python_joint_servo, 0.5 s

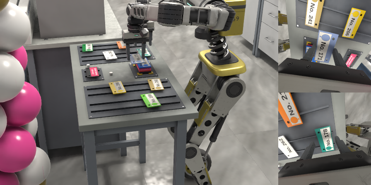R joints 101 63 -111 139 -95 79 -14, 288 -209 53, 0 0 -100, -100 1 0, 67. L joints 107 31 -106 113 -79 79 -11, 381 87 106, 0 1 -100, 100 0 0, 55. Torso joints 398. Base. Camera 678 1692 765, -17 -87 -46, -98 20 -1
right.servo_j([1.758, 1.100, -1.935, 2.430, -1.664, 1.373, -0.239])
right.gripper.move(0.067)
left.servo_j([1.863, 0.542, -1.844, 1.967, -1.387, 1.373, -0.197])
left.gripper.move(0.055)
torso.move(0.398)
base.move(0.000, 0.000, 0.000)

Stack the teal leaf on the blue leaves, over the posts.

right.servo_j([1.759, 1.095, -1.935, 2.430, -1.662, 1.376, -0.234])
left.servo_j([1.880, 0.330, -1.805, 2.009, -1.357, 1.336, 0.049])
left.gripper.move(0.049)
